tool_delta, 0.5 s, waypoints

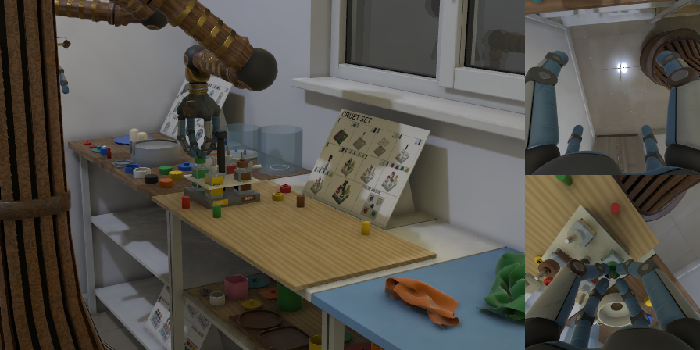R -194 538 2365, 0 100 0, -52 0 86, 24, tips 0 -21 179, 22 0 179, 0 22 179, -22 0 179. L -772 389 2687, 0 100 0, 94 0 -33, 195, tips 0 110 179, 110 0 179, 0 -110 179, -110 0 179. Base. Camera 698, 0 25 97, 100 0 0

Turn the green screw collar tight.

R500500508500500493501t500500500i500500500m500500501r500501500 L499500500 B500500500
